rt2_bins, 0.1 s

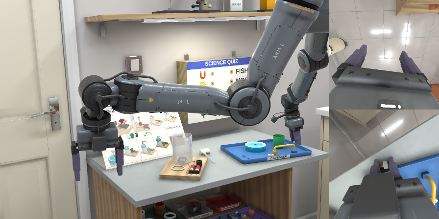R 152 -743 19, -15 -8 -99, -50 87 0, 29. L 526 394 229, 11 -12 -99, -78 -63 -1, 94. Base. Camera -10 1195 570, 39 -90 -20, -92 -39 -4

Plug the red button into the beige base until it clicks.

0 128 128 131 128 128 128 255 128 128 128 128 128 128 0 128 128 128
